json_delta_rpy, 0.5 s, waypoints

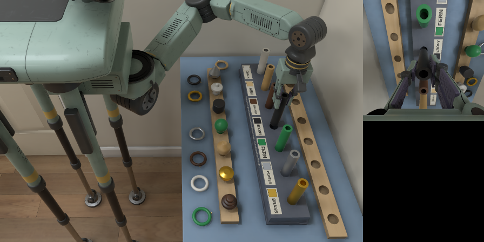R 680 4 172, 0 0 -100, -100 0 0, 26. Base. Camera 356 -656 901, 1 62 -78, 100 -1 0

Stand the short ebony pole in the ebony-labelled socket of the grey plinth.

{"arm": {"position": {"x": 0.0, "y": -5.1, "z": -10.6}, "rotation": {"roll": 0.0, "pitch": 0.1, "yaw": -0.1}, "grip": 0.14}}
